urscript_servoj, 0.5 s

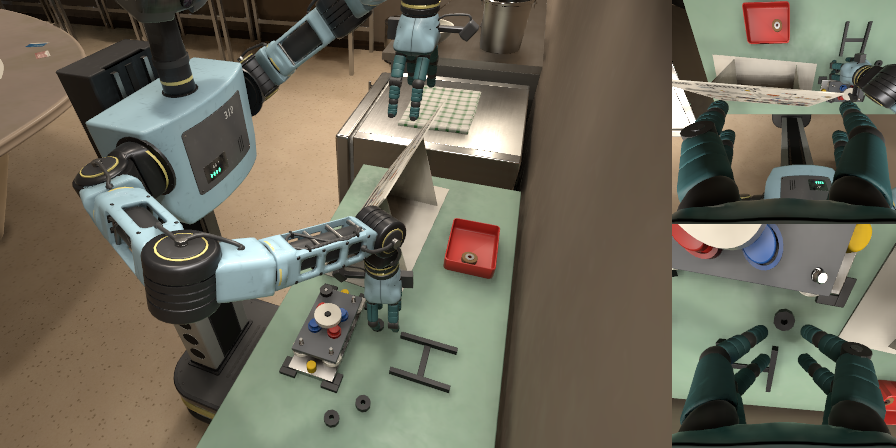R joints 97 33 -108 92 91 -72 -42, 520 -126 47, 9 2 -100, -19 98 0, 33, tips 18 -24 131, 19 25 131, -19 24 131, -19 -24 131. L joints 126 14 -91 57 -63 115 -41, 492 88 401, 0 0 -100, 0 -100 0, 112, tips 19 66 131, 19 -66 131, -19 -66 131, -19 66 131. Torso joints 654. Base. Camera 640 -609 729, -30 68 -67, 93 37 -5
servoj([1.6892, 0.5765, -1.8878, 1.6078, 1.5860, -1.2511, -0.7367]) # right
rq_move(179) # right
set_thumb([0.018, -0.024, 0.131]) # right
set_index([0.019, 0.025, 0.131]) # right
set_middle([-0.019, 0.024, 0.131]) # right
set_ring([-0.019, -0.024, 0.131]) # right
servoj([2.2060, 0.2416, -1.5883, 0.9885, -1.1020, 2.0077, -0.7235]) # left
rq_move(0) # left
set_thumb([0.019, 0.066, 0.131]) # left
set_index([0.019, -0.066, 0.131]) # left
set_middle([-0.019, -0.066, 0.131]) # left
set_ring([-0.019, 0.066, 0.131]) # left
set_torso([0.654])
set_base([0.000, 0.000, 0.0000])

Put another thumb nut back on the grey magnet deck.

servoj([1.6685, 0.5724, -1.8997, 1.6041, 1.5606, -1.2262, -0.7219]) # right
